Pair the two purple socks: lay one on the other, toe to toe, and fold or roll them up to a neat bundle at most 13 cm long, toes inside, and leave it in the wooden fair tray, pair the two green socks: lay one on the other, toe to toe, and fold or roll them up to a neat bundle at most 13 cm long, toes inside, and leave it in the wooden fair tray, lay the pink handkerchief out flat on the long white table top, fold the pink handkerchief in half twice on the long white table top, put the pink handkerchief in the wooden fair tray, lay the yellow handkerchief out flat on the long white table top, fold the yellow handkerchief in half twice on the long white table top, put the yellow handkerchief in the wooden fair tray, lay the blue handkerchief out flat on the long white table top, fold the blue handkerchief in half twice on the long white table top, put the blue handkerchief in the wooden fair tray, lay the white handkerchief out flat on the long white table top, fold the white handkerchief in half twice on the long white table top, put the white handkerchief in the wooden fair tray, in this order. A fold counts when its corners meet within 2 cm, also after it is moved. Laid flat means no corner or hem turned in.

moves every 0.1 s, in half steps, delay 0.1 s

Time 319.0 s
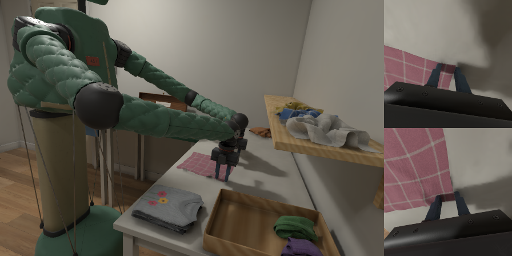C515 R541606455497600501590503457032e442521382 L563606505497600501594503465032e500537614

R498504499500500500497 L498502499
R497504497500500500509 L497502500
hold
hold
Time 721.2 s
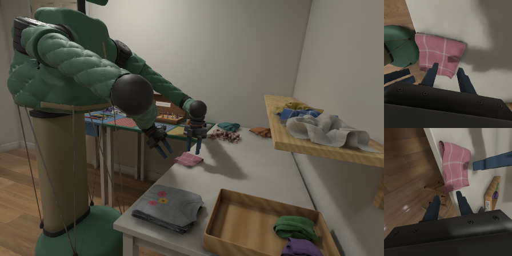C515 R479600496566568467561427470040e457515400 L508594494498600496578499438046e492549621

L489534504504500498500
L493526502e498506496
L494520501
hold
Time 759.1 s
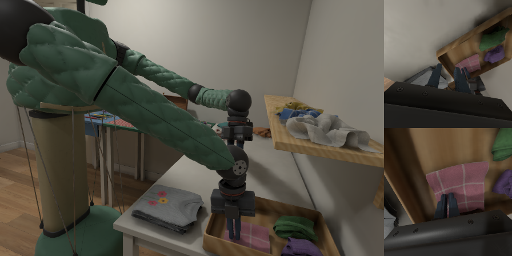C515 R538604370517599495595483473006e420484354 L543571417499595469550474417030e508524556

R497482500
R497476500500500500511
R493470499503506497500
R485466496505512491523
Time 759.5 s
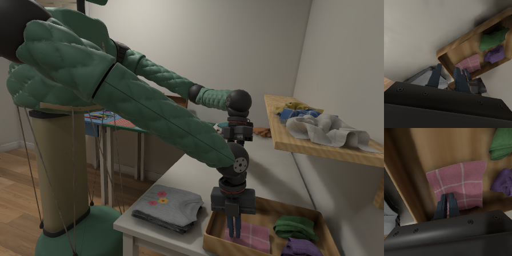C515 R538601370517599495595483473012e418482352 L543571416498595469550474417030e508524556

R476460488506514489500
R465454480508514491511
R455448476508516491500
R452448474505516491500
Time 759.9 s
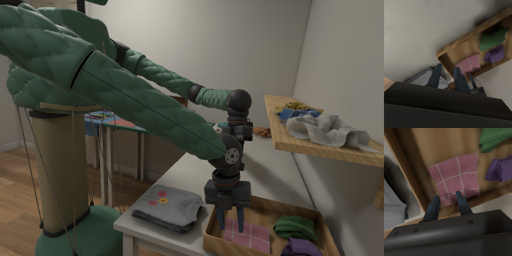C515 R533593366523597498590478462040e406478345 L542571416499595469550474417030e508524556

R469466485
R488484496501502498500
hold
hold
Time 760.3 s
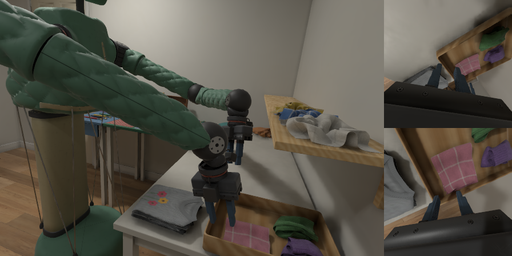C515 R527587363526596498587476457040e401476343 L542570417499595469550474417030e508524556

R494474523498500496505 L498478534497494497507
R487450541495500491510e502476501 L500460567492488494515
R486436556492498488500e502472501 L502448587488484493500
R490438556490498490505e503478503 L502450584489484494510
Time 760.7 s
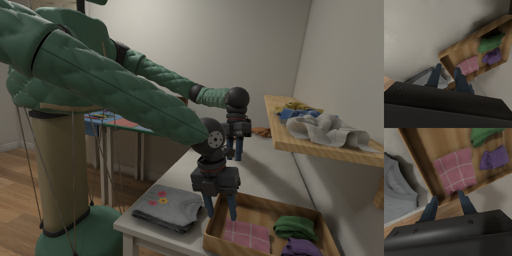C515 R526582368530595496586471458050e398471342 L543566425503594466553470421045e510524570

R493444553492500491500e509484505 L505452576491486492500
R499446553493500489505 L509456569491486492507
R506444553493498489500 L514454565489486494500
R510444554493498489500 L517452565491486495500
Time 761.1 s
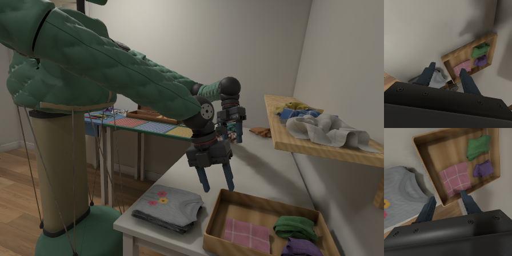C515 R526570380538592491583462460060e397466342 L544556441512591460560461430060e511523587

R516442557493500492500 L518454563494486495500
R519440559495500493503e544478522 L522452562495488493503
R523440564495500493500 L522452559496490492500
R524440566495500493500 L522452556498490493500
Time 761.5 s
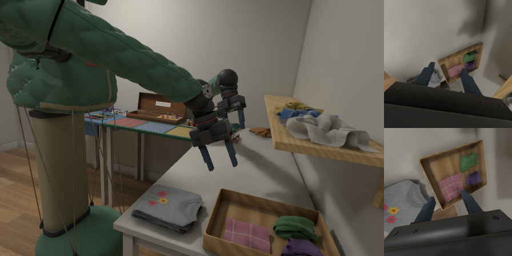C515 R529558391543589487581455462063e402461344 L549547453520588457564455438063e511521600

R524442569494500495500 L523450554497488495500
R526442570494500495500 L526448554495488493503
R528442574495500493500e560474538 L526450554495488493500
R529440575495500493504 L527448553496488492500
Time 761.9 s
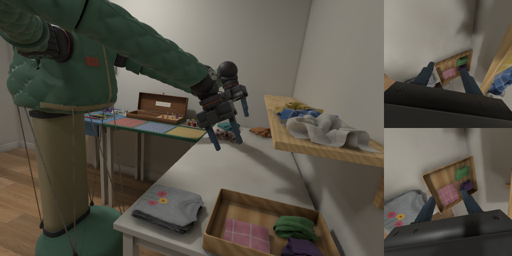C515 R535547405547587484579451464063e410455350 L554537465528586457567450445066e510517610

R529442572494500495500 L527450550498488493500e500478528
R530440571495500493505 L526452547497488495503
R530444571495500493500 L525454546497488495500
R530446568495500493500 L525458543496490492500
